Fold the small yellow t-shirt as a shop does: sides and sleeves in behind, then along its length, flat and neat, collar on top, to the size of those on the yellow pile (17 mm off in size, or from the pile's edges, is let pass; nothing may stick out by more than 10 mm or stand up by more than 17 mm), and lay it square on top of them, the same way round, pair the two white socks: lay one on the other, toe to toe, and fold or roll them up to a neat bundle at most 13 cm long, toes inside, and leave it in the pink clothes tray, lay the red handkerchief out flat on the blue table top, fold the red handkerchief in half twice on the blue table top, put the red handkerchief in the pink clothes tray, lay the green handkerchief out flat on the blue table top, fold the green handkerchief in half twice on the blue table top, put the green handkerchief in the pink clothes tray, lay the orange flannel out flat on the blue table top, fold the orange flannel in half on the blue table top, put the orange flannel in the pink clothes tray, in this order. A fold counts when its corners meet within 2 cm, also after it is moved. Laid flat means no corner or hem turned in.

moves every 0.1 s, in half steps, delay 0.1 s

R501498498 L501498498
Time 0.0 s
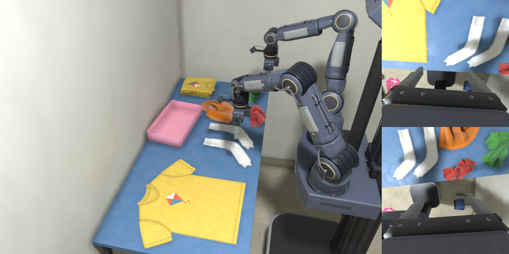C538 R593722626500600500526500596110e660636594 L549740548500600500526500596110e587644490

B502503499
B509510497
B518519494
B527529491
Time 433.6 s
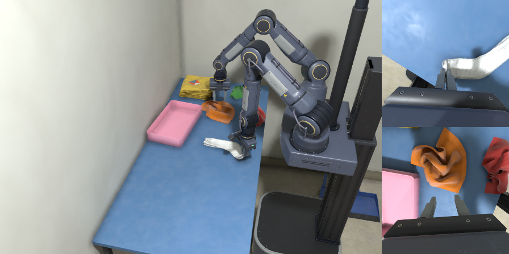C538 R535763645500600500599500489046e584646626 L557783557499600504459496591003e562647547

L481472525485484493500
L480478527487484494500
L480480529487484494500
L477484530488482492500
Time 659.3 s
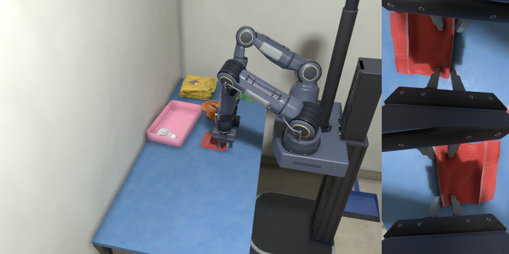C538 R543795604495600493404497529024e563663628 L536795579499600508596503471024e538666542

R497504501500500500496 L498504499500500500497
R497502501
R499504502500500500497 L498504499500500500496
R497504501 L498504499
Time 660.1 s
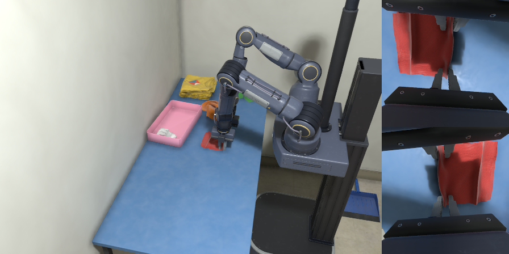C538 R542795605495600494404497528007e563663629 L534795580498600508596504471005e538666542

hold
hold
L501502498
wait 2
R500496500 L500496500
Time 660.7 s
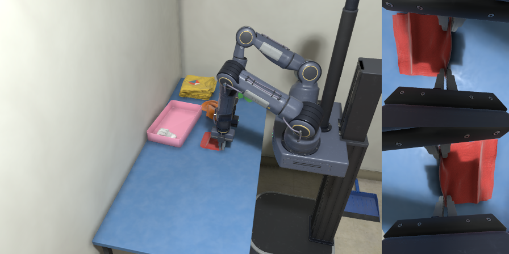C538 R541795605495600494404497529007e563663628 L534795580498600509596504471005e538666541

R500490500499500502500 L500488500
R500480500 L498478499
R500468500 L498470499
R495462503498500499500 L496464501498500499500
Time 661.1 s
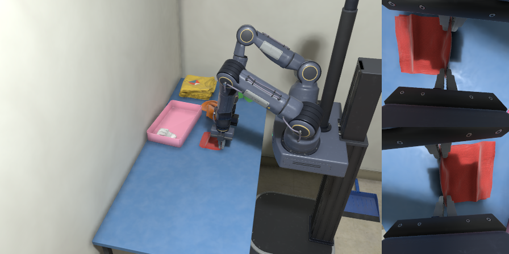C538 R541790605494600493404496529007e565660630 L533790580498600509596504471005e538663539

R492462504499500497500 L493462502499500497500
R491464503 L491462503
R489462502 L489462502499502497500
R488464504499502497500 L486464504
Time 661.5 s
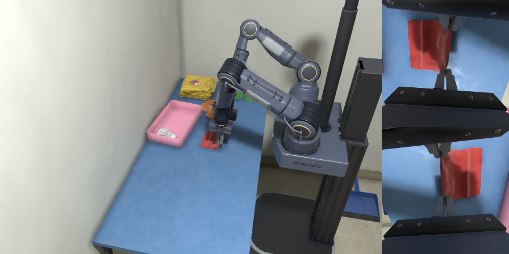C538 R539784606495600493404497529007e570656636 L531783581500600508596502471005e538660533

R485466506 L485466506
R483468507 L480468508501500498500
R480468508 L480470508
R478470509501502498500 L476470509
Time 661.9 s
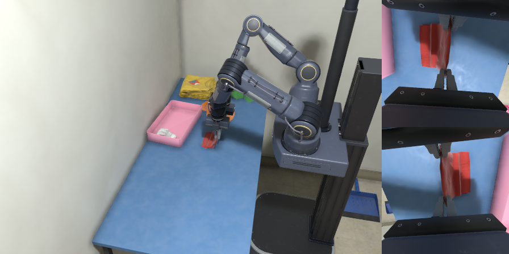C538 R535777607496600492405498530007e573654640 L527777582501600508595501470005e537658529

R478472509 L475470511498502499500
R476472509 L475472511
R478472509498500499500 L478474509
R477472511 L475472511501502498500
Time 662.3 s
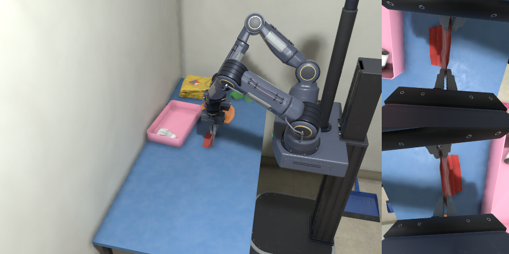C538 R530771610497600492405500531007e575654643 L521771584502600507595500469005e537658527

R477472511500502500500 L475472513
R477474511 L475474511
R477474513500502500500 L477474513
R477476513 L477476511499502502500
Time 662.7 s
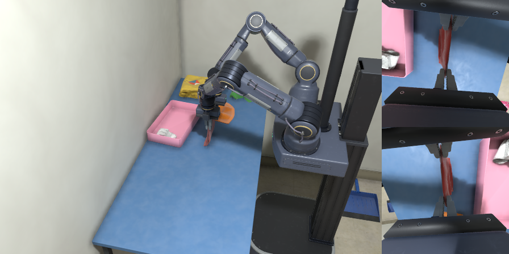C538 R524765612497600492405500532007e577653644 L516765587503600507595500468005e537658526

R479478512 L479478512
R485484508 L484482509
R490488505502502501500 L489488507
R496492501 L495494503
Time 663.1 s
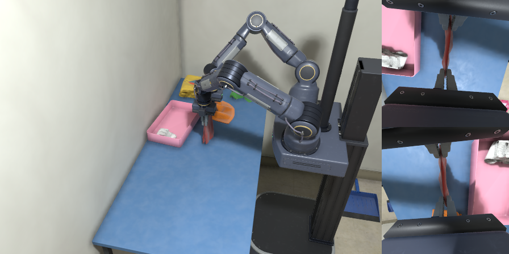C538 R520762615497600492406500533007e577653645 L512762590502600507595500468005e537659527

hold
hold
hold
hold
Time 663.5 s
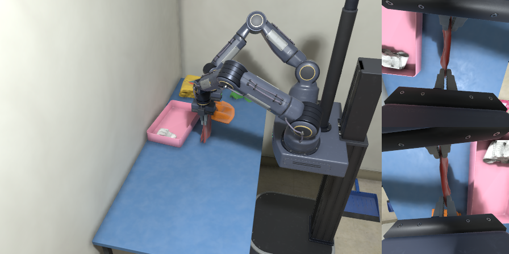C538 R520761614497600492406500533007e577653645 L511762590502600507595500468005e537659527

hold
hold
hold
hold
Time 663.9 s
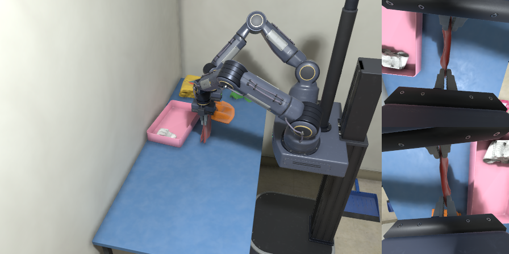C538 R520761614497600492406500533007e577653645 L511762590502600507595500468005e537659527

hold
hold
hold
hold
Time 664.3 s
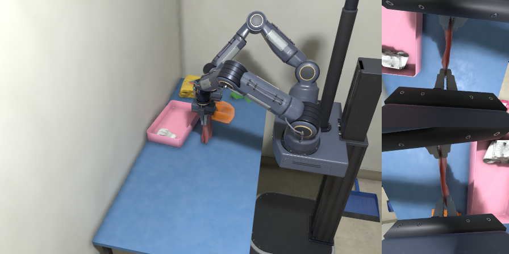C538 R520761614497600492406500533007e577653645 L511762590502600507595500468005e537659527

hold
hold
hold
hold
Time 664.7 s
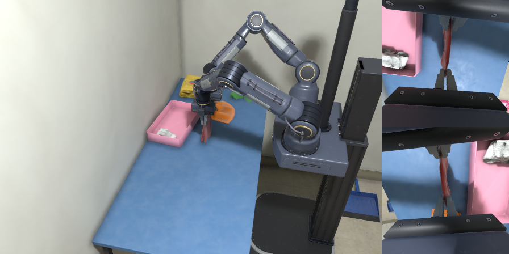C538 R520761614497600492406500533007e577653645 L511762590502600507595500468005e537659527

hold
hold
hold
hold
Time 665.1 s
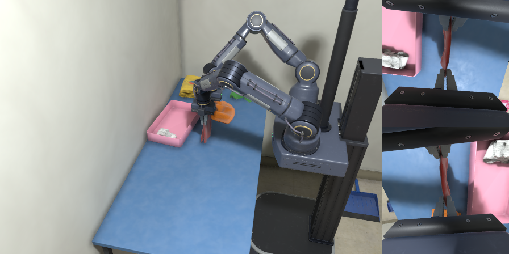C538 R520761614497600492406500533007e577653645 L511762590502600507595500468005e537659527

hold
hold
hold
hold
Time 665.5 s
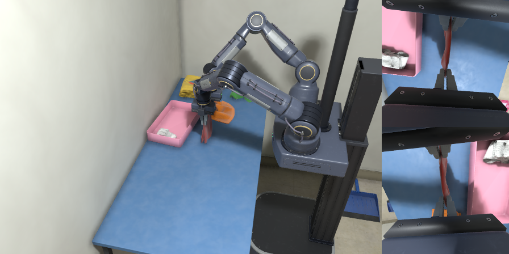C538 R520761614497600492406500533007e577653645 L511762590502600507595500468005e537659527

hold
hold
hold
hold
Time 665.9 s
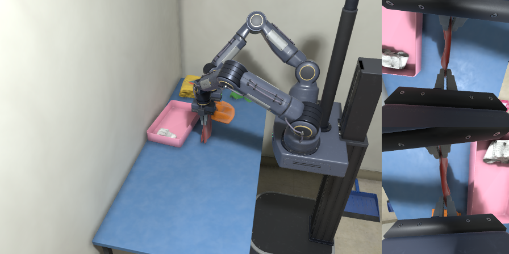C538 R520761614497600492406500533007e577653645 L511762590502600507595500468005e537659527

hold
hold
hold
hold
R504492501 L503492499
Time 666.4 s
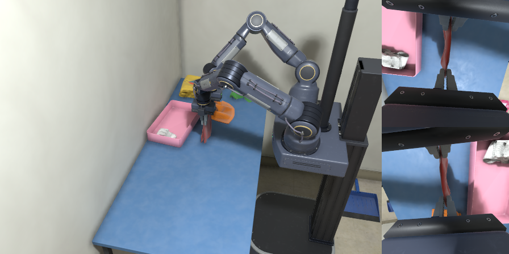C538 R520761614497600492406500533007e577653645 L511762590502600507595500468005e537659527

R508486503500502500500 L504484501500502500500
R512478502 L509476503500504500500
R514472503500504500500 L511472504500504500500
R518468504500504500500 L513468504500504500500
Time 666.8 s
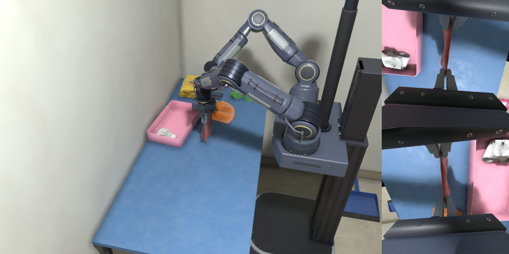C538 R522757615497600492406500535007e580650645 L513757590502600507594500465005e538656526

R520470504500504500500 L515470507500504500500
R515478505 L513478506
R511486504500502500500 L509486503500502500500
R508492503 L506492500
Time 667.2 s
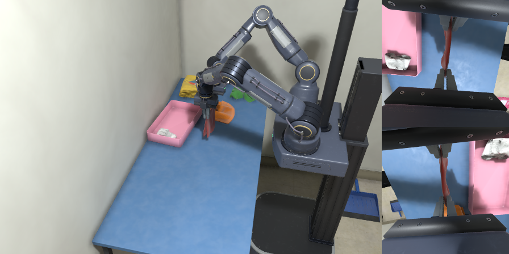C538 R525753616497600492407500536007e584646646 L515753592503600507593500464005e540654526

R504496499 L504496499
hold
hold
hold
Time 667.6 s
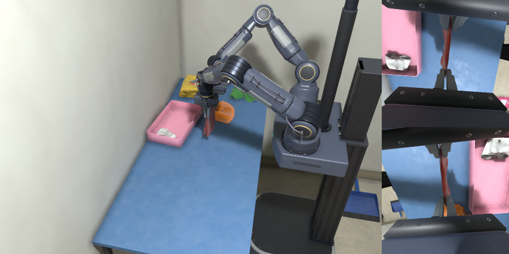C538 R525752616497600492407500537007e584646646 L515752592503600507593500463005e540653526

B506495500
B516486500
B528476501
B537468501
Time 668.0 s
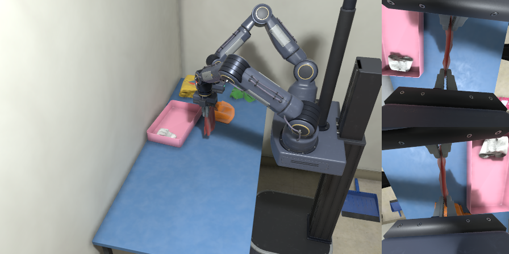C538 R521752622497600493407499537007e579646653 L511752598502600507593500464005e535654533

B542464500
B545461500
B544463501
B538467501
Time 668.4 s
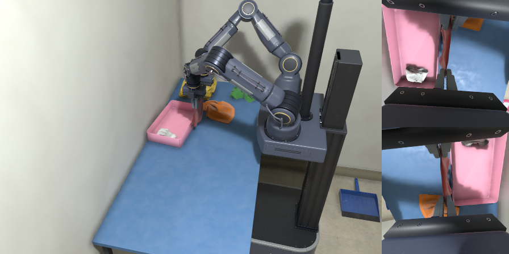C538 R507753643497600492407500536007e566646673 L497753619503600506593500464005e522654553

R504496495500500500500 B530474500
B519483500
B509493500
hold
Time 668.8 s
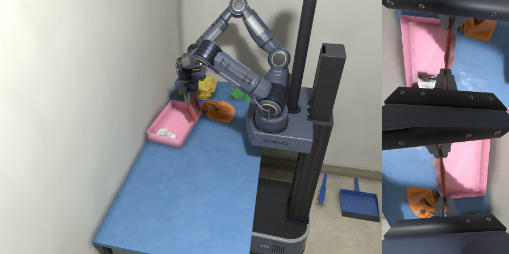C538 R500752653497600492407500536007e560646683 L491752629503600506593500464005e516653562

hold
hold
hold
hold
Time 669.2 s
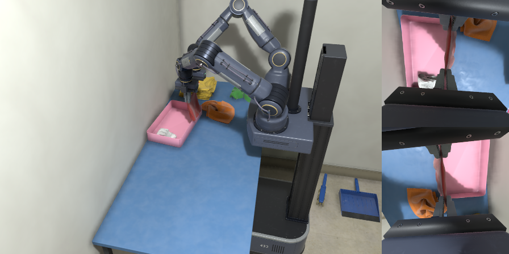C538 R500752653497600492407500536007e559646683 L491752628503600507593500464005e515653562

hold
R503498499
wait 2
R497496503 L497496503
R492494506 L492494506
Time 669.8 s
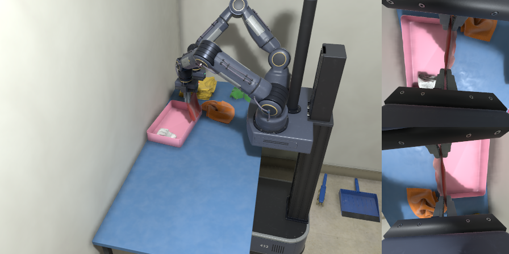C538 R500752653497600492407500536007e559646683 L490752629503600507593500464005e515654563

R486494510 L486494510
R484494511500502500500 L484494511502502501500
R486496510 L486496510
R489498507 L489500507
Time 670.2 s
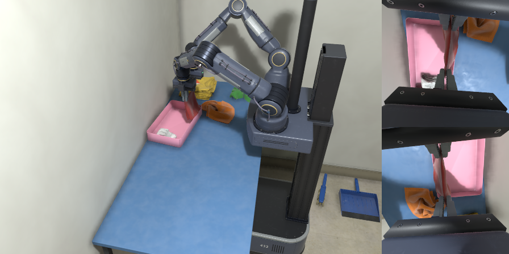C538 R497751656497600492407500537007e559647683 L487751631503600507593500463005e515655564

R495508503 L494508504
R497520501 L497518501
R501524498 L501524498
R503524497 L503524497
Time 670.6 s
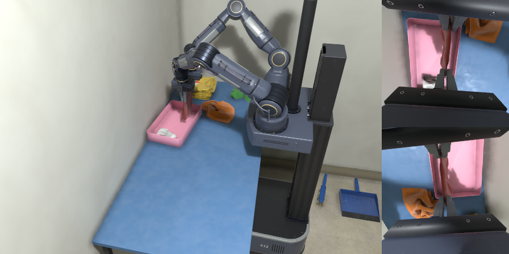C538 R496755656497600492407500537007e557650684 L486755632503600507593500463005e513658565

R508522496 L508522496
R510522495 L510522495
R513518494 L513520494
R515516494 L515516494
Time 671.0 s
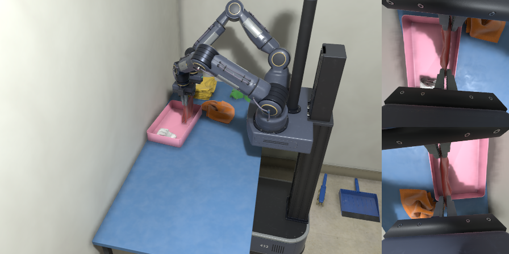C538 R497760655497600492407500537007e555651683 L487760631503600507593500463005e513659566

R512512496 L512512496
R509508497 L510508495
L508504496
hold
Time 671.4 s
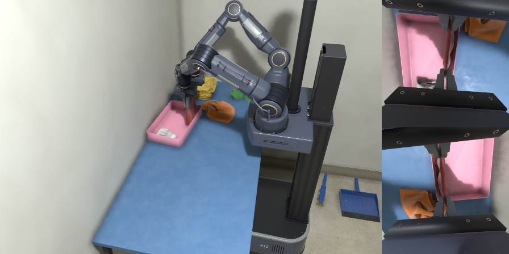C538 R499762655497600492407500537007e555651683 L489762630502600507593500463005e513659566

R503498499
hold
hold
hold
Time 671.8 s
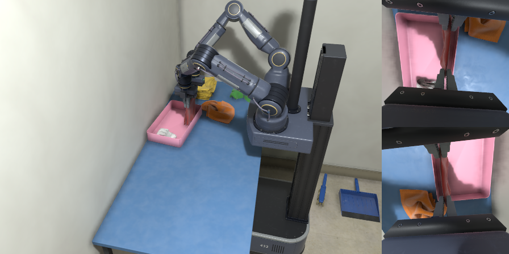C538 R499762655497600492407500537007e555651683 L489762630502600507593500463005e513659566

hold
hold
hold
hold
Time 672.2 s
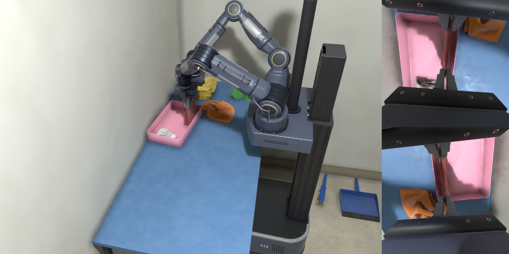C538 R499762655497600492407500537007e555651683 L489762630502600507593500463005e513659566

hold
hold
hold
hold
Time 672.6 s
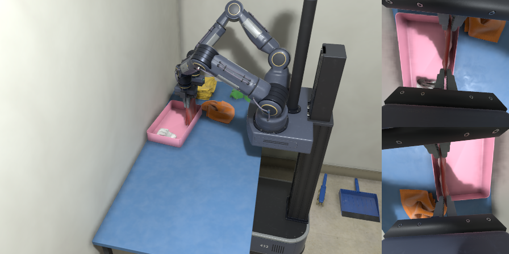C538 R499762655497600492407500537007e555651683 L489762630503600507593500463005e513659566

hold
hold
hold
hold
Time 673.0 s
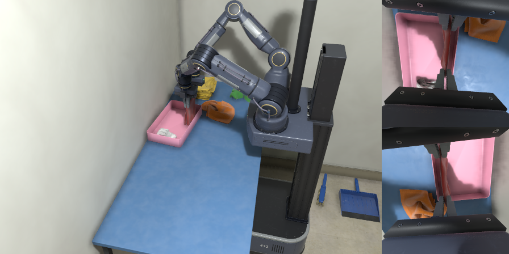C538 R499762655497600492407500537007e555651683 L489762630503600507593500463005e513659566

hold
hold
hold
hold
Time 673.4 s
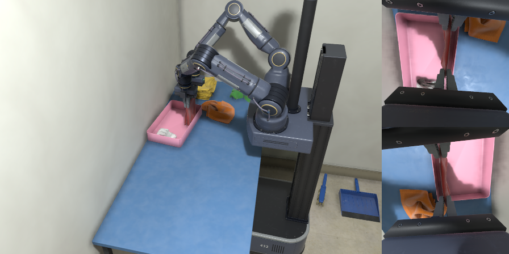C538 R499762655497600492407500537007e555651683 L489762630503600507593500463005e513659566

hold
hold
hold
hold
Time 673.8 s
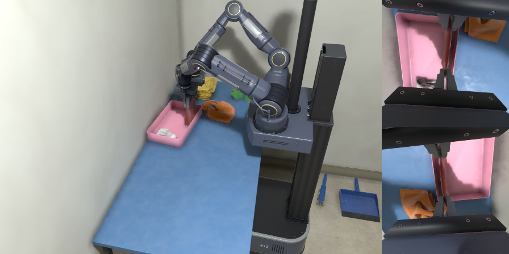C538 R499762655497600492407500537007e555651683 L489762630503600507593500463005e513659566

hold
hold
hold
hold
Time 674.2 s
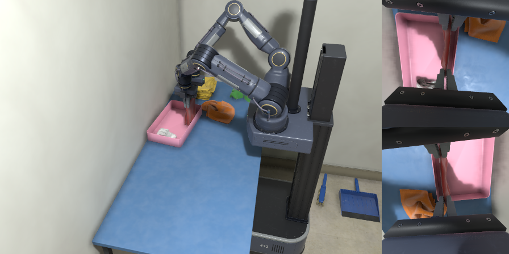C538 R499762655497600492407500537007e555651683 L489762630503600507593500463005e513659566

hold
hold
hold
hold
